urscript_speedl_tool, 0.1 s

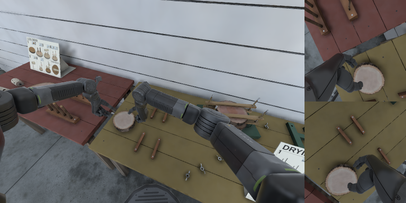R -105 583 424, -69 71 12, 70 71 -13, 54, tips 15 12 124, 24 81 125, 7 81 126, -10 40 66, -21 39 60. L -252 582 452, 69 71 -12, 70 -71 -13, 54, tips 15 -12 124, 23 -81 125, 7 -81 125, -10 -40 66, -21 -39 60. Base. Camera 686, 0 73 68, 100 0 0

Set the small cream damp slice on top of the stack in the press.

speedl(in_tool([0.004, 0.007, 0.016, 0.00, 0.00, 0.00]), a=5) # right
rq_move(112) # right
set_thumb([0.000, 0.000, 0.000]) # right
set_index([0.000, 0.000, 0.000]) # right
set_middle([0.000, 0.000, 0.000]) # right
set_ring([0.000, 0.000, 0.000]) # right
set_little([0.000, 0.000, 0.000]) # right
speedl(in_tool([0.001, -0.011, 0.009, 0.00, 0.00, 0.00]), a=5) # left
rq_move(110) # left
set_thumb([0.000, 0.000, 0.000]) # left
set_index([0.000, 0.000, 0.000]) # left
set_middle([0.000, 0.000, 0.000]) # left
set_ring([0.000, 0.000, 0.000]) # left
set_little([0.000, 0.000, 0.000]) # left
set_base([0.000, 0.000, 0.00])
